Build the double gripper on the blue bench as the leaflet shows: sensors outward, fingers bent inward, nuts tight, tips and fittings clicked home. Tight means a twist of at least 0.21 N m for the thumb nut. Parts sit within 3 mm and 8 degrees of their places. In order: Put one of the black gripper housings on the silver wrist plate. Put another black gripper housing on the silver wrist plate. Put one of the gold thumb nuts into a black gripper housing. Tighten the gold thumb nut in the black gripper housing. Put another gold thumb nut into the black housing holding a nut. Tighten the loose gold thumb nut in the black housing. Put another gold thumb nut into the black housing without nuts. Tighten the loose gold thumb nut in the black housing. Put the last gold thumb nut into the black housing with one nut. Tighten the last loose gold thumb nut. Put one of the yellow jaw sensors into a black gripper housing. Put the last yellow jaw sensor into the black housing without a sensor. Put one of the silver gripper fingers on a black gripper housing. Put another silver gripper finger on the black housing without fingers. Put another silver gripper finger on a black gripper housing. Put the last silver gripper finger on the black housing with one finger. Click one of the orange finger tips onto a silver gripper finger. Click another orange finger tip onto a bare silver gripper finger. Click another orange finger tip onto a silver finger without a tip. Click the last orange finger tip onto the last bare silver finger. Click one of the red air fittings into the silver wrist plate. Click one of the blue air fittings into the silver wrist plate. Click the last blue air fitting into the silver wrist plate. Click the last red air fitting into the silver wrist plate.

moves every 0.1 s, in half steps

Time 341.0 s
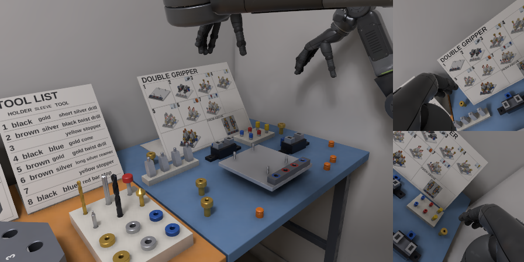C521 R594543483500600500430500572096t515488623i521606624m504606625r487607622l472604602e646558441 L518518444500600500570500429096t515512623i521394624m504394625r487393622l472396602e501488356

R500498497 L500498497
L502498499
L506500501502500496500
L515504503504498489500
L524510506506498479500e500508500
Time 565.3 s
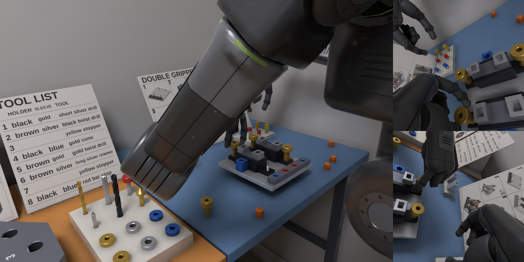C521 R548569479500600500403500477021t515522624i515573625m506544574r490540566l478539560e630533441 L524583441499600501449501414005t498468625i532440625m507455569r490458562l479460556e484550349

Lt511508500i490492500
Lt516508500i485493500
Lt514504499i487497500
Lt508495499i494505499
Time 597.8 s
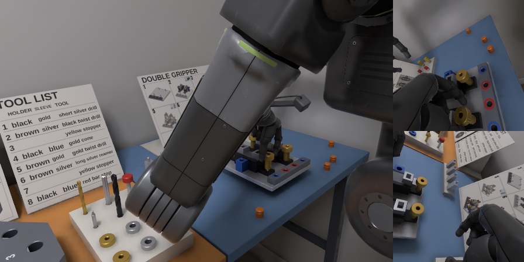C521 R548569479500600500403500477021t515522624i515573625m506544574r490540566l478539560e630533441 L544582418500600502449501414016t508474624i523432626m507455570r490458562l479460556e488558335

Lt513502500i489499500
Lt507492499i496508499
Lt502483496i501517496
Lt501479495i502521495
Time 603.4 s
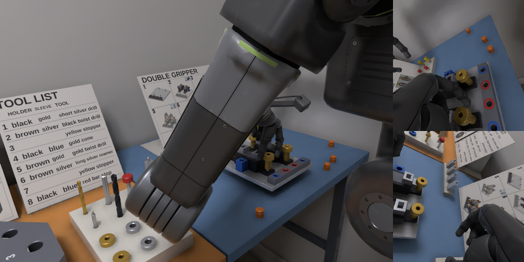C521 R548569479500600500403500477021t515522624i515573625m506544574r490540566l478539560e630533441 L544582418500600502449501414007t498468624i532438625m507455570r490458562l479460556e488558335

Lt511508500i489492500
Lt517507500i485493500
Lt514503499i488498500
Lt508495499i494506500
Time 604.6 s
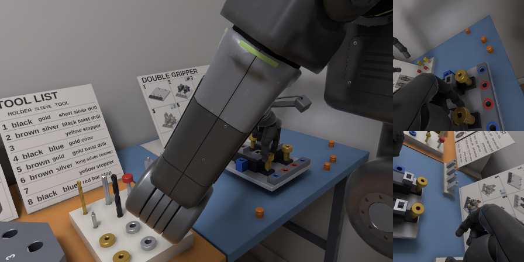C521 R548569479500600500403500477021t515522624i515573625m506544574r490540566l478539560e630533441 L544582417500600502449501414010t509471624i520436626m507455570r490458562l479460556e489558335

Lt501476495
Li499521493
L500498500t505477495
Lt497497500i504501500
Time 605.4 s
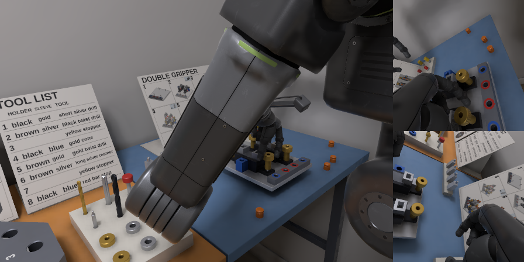C521 R548569479500600500403500477021t515522624i515573625m506544574r490540566l478539560e630533441 L543582418500600502449501414009t500470624i531437626m507455570r490458562l479460556e488558335

Lt515508500i486492500
Lt516506500i485495500
Lt510499499i491502499
Lt505488498i498512498
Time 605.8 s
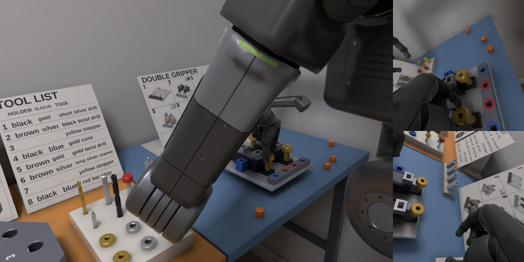C521 R548569479500600500403500477021t515522624i515573625m506544574r490540566l478539560e630533441 L544582418500600502449501414016t517475624i515432625m507455570r490458562l479460556e488558335

Lt501480495i502520495
Lt497480495i503520495
hold
Lt497481494i504520494
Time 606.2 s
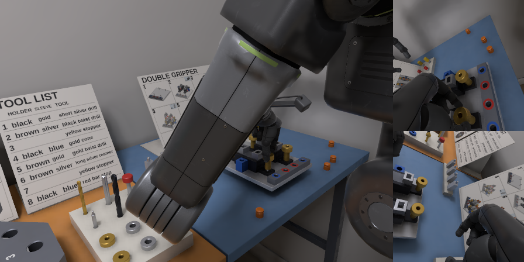C521 R548569479500600500403500477021t515522624i515573625m506544574r490540566l478539560e630533441 L544582417500600502449501414012t515472624i516435626m507455570r490458562l479460556e488558335

Lt497480494i504520493
Lt498478494i504520493
Lt499477494
Lt500476495i502520493
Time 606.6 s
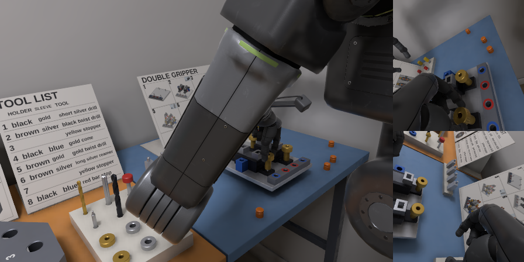C521 R548569479500600500403500477021t515522624i515573625m506544574r490540566l478539560e630533441 L544582417500600502449501414010t509471624i521437626m507455570r490458562l479460556e489558335

Lt502476495i501520493
Lt503476495i499521493
Lt496496499i504503500
Lt496498499i504500500
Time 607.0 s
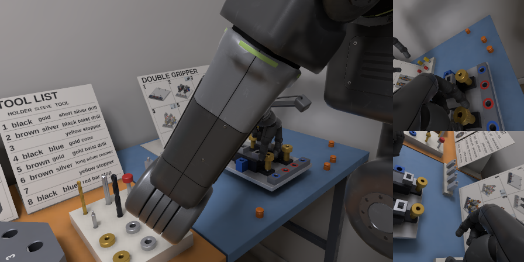C521 R548569479500600500403500477021t515522624i515573625m506544574r490540566l478539560e630533441 L544582417500600502449501414005t502468624i529441626m507455570r490458562l479460556e488558335

Lt495500500i505498500
Lt498502500i502496500
Lt505506500i496493500
Lt513508500i488492500
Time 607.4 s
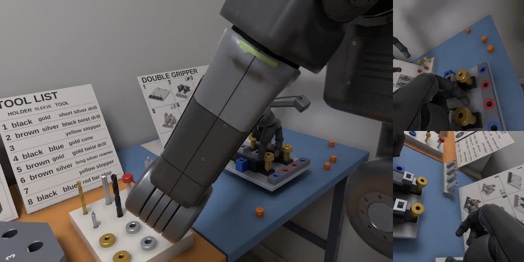C521 R548569479500600500403500477021t515522624i515573625m506544574r490540566l478539560e630533441 L544582418500600502449501414011t502471624i529435626m507455570r490458562l479460556e488558335

Lt516507500i484494500
Lt513502500i488499500
Lt507493498i495508498
Lt502483496i501517496
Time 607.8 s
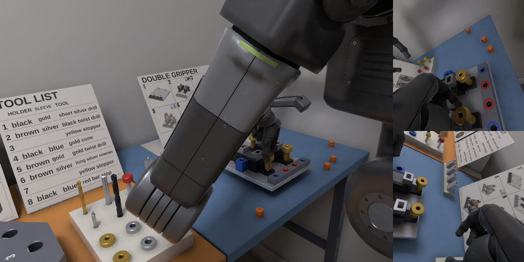C521 R548569479500600500403500477021t515522624i515573625m506544574r490540566l478539560e630533441 L544582418500600502449501414013t517473624i515434625m507455570r490458562l479460556e488558335

Lt501479495i503520495
Lt496481495i503520495
hold
Lt496480494i504520493
Lt498479494i505520493
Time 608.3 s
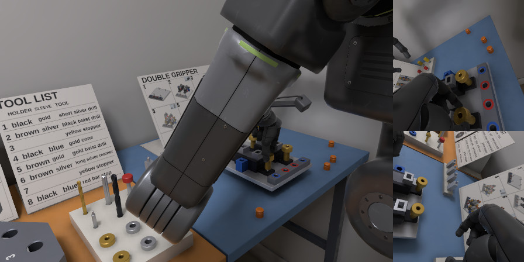C521 R548569479500600500403500477021t515522624i515573625m506544574r490540566l478539560e630533441 L544582417500600502449501414012t513472624i516435626m507455570r490458562l479460556e489558335

Lt499478494
Lt500477494i503520493
Lt501476495i501520493
Lt503476495i500521493
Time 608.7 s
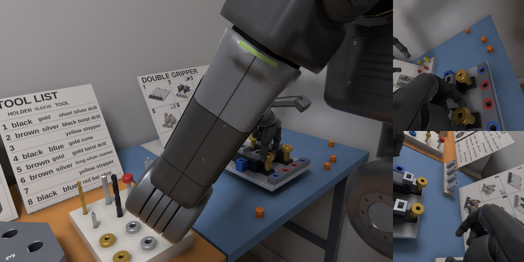C521 R548569479500600500403500477021t515522624i515573625m506544574r490540566l478539560e630533441 L544582417500600502449501414008t506470624i524438626m507455570r490458562l479460556e488558335

hold
Lt496497500i504501500
Lt495501500i504497500
Lt497502500i504496500
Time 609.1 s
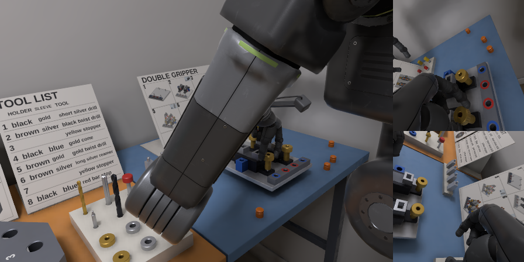C521 R548569479500600500403500477021t515522624i515573625m506544574r490540566l478539560e630533441 L544582417500600502449501414005t500468624i530441625m507455570r490458562l479460556e488558335

Lt502504500i499494500
Lt510507500i491492500
Lt516508500i485493500
Lt515505499i486496500
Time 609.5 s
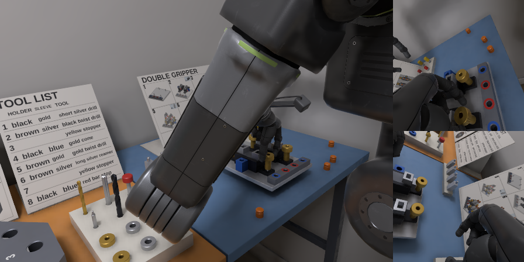C521 R548569479500600500403500477021t515522624i515573625m506544574r490540566l478539560e630533441 L544582418500600502449501414016t508474624i523432625m507455570r490458562l479460556e488558335

Lt509497499i492504500
Lt504487497i499514497
Lt501480495i502520495
Lt496481495i503520494
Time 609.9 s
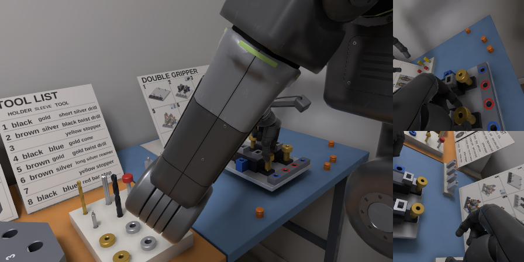C521 R548569479500600500403500477021t515522624i515573625m506544574r490540566l478539560e630533441 L544582418500600502449501414012t517472624i515435625m507455570r490458562l479460556e488558335

hold
Lt497481495i504520494
Lt498480494i505520493
Lt498478494
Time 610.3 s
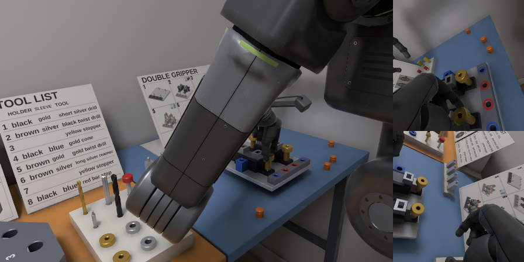C521 R548569479500600500403500477021t515522624i515573625m506544574r490540566l478539560e630533441 L544582417500600502449501414012t513472624i517436626m507455570r490458562l479460556e489558335

Lt499477495i503520493
Lt501476495i501520493
Li500521493
Lt505477495
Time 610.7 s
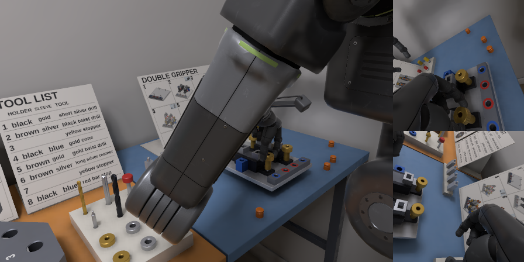C521 R548569479500600500403500477021t515522624i515573625m506544574r490540566l478539560e630533441 L544582417500600501449501414006t505469624i527440625m507455570r490458562l479460556e488558335

L500500500t497497500i503502500
Lt496500500i503498500
Lt496501500i503496500
Lt499503500i500495500
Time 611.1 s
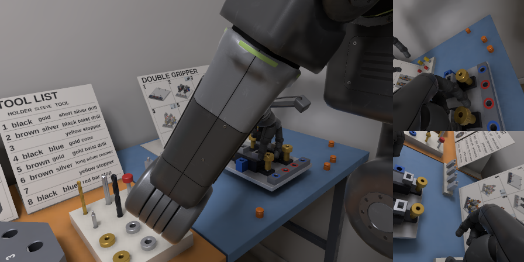C521 R548569479500600500403500477021t515522624i515573625m506544574r490540566l478539560e630533441 L543582418500600502449501414005t499468624i532440625m507455570r490458562l479460556e488558335

Lt507507500i494493500
Lt514508500i487492500
Lt517506500i485494500
Lt511501499i489500500
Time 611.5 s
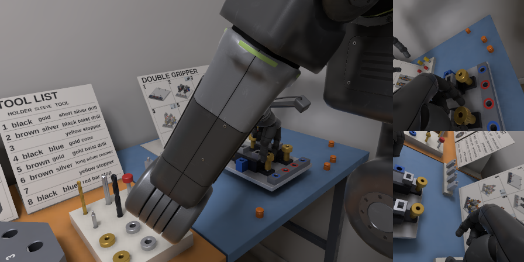C521 R548569479500600500403500477021t515522624i515573625m506544574r490540566l478539560e630533441 L544583418500600502449501414016t509474624i522431625m507455570r490458562l479460556e488558335

Lt505491498i496510499
Lt502482496i502519496
Lt501479495i503521495
Lt497481495i503520494
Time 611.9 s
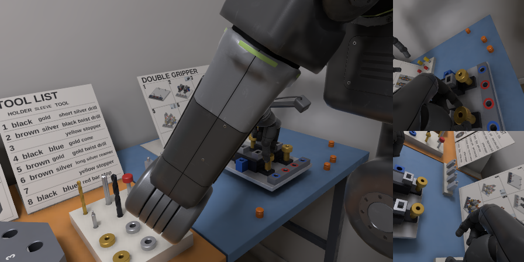C521 R548569479500600500403500477021t515522624i515573625m506544574r490540566l478539560e630533441 L544583418500600502449501414012t517472624i515435626m507455570r490458562l479460556e488558335

Li503520493
Lt496480494i504520493
Lt497479494i505520493
Lt498477494i505520493
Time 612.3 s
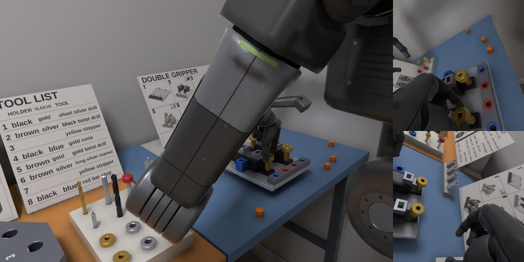C521 R548569479500600500403500477021t515522624i515573625m506544574r490540566l478539560e630533441 L544582417500600502449501414012t513472624i517436626m507455570r490458562l479460556e489558335

Lt500477495i503521493
Lt502476495
Li497520493
Lt506477495i496520493
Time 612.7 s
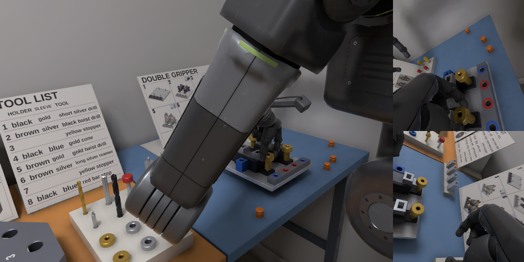C521 R548569479500600500403500477021t515522624i515573625m506544574r490540566l478539560e630533441 L544582417500600501449501414005t504468624i526440626m507455570r490458562l479460556e488558335

Lt496498500i504501500
Lt495501500i505497500
Lt497503500i502495500
Lt503506500i497493500
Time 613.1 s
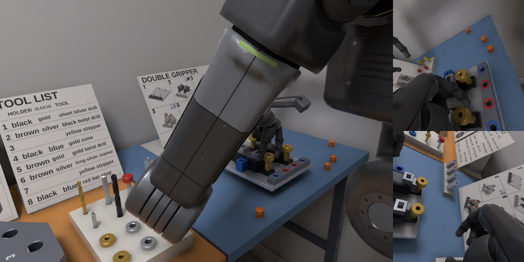C521 R548569479500600500403500477021t515522624i515573625m506544574r490540566l478539560e630533441 L543583418500600502449501414006t498468624i532439625m507455570r490458562l479460556e488558335

Lt511508500i489492500
Lt517507500i485493500
Lt514503500i487497500
Lt508495498i494506499
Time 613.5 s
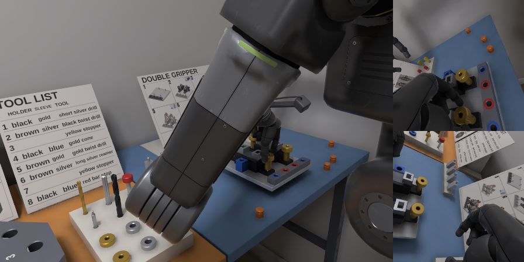C521 R548569479500600500403500477021t515522624i515573625m506544574r490540566l478539560e630533441 L544583418500600502449501414017t512475624i519431626m507455570r490458562l479460556e488558335

Lt503485497i500516497
Lt501480495i503521495
Lt497481495i503520494
hold
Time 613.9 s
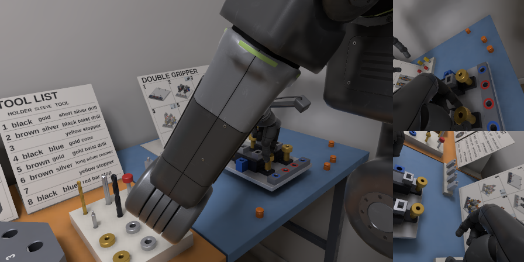C521 R548569479500600500403500477021t515522624i515573625m506544574r490540566l478539560e630533441 L544582418500600502449501414012t516472624i515435626m507455570r490458562l479460556e488558335

Lt497480494i504520493
Li505520493
Lt498478494
Lt499477495i503521493
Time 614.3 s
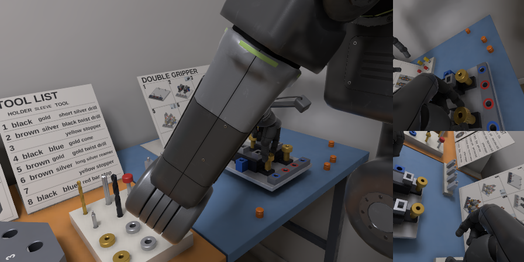C521 R548569479500600500403500477021t515522624i515573625m506544574r490540566l478539560e630533441 L544583417500600502449501414011t510471624i520436626m507455570r490458562l479460556e488558335

Lt501476495
Li500521493
Lt505477495i498520493
Lt496497500i504502500
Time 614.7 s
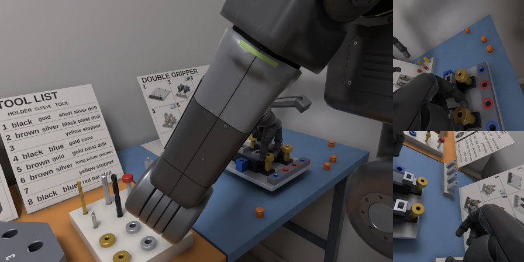C521 R548569479500600500403500477021t515522624i515573625m506544574r490540566l478539560e630533441 L544582417500600501449501414005t504468624i527440625m507455570r490458562l479460556e488558335

Lt496500500i505498500
Lt496501500i504497500
Lt501504500i500495500
Lt508507500i492492500
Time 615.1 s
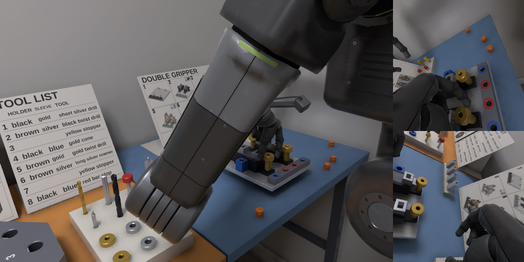C521 R548569479500600500403500477021t515522624i515573625m506544574r490540566l478539560e630533441 L543583418500600502449501414007t499469624i532438625m507455570r490458562l479460556e488558335

Lt515508500i486492500
Lt516506499i485495500
Lt510499499i491502500
Lt505489498i498512498
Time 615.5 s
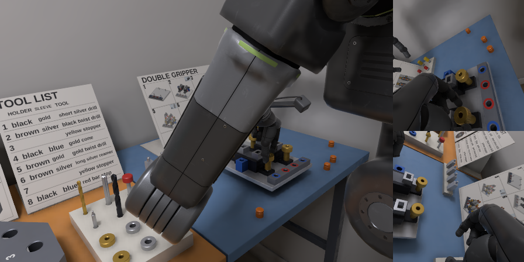C521 R548569479500600500403500477021t515522624i515573625m506544574r490540566l478539560e630533441 L544583418500600502449501414017t516475624i515431626m507455570r490458562l479460556e488558335

Lt501481496i502520496
Lt497481495i503520494
Li503520494
Lt497481494
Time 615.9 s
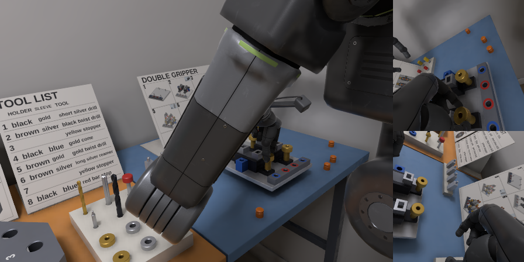C521 R548569479500600500403500477021t515522624i515573625m506544574r490540566l478539560e630533441 L544582417500600502449501414012t516472624i515435626m507455570r490458562l479460556e488558335

Lt497480494i504520493
Lt497479494
Lt498478495i504521493
Lt500477495
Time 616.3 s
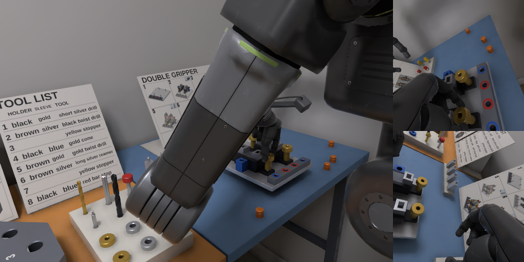C521 R548569479500600500403500477021t515522624i515573625m506544574r490540566l478539560e630533441 L544582417500600502449501414010t509471624i521436626m507455570r490458562l479460556e489558335

Lt502476495i501521493
L500500500i498521493
Lt496496500i504503500
Lt496499500i503500500
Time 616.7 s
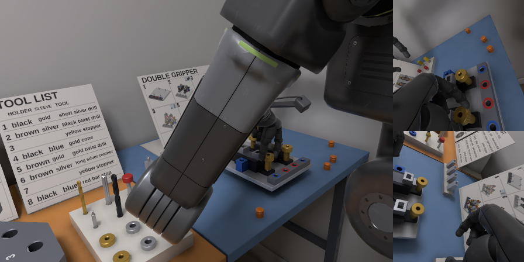C521 R548569479500600500403500477021t515522624i515573625m506544574r490540566l478539560e630533441 L544582417500600502449501414004t502468624i529441626m507455570r490458562l479460556e489558335

Lt496500500i505497500
Lt499502500i502496500
Lt505506500i495493500
Lt513508500i488492500
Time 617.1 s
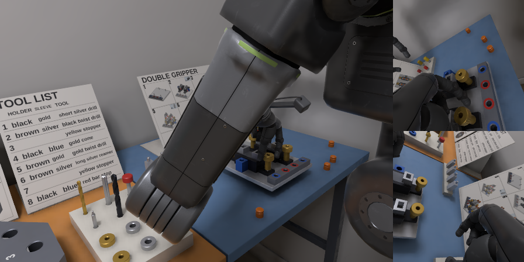C521 R548569479500600500403500477021t515522624i515573625m506544574r490540566l478539560e630533441 L544583418500600502449501414009t500470624i530436626m507455570r490458562l479460556e489558335

Lt516507500i484494500
Lt513502500i489499500
Lt507493498i495508498
Lt503483496i501517496
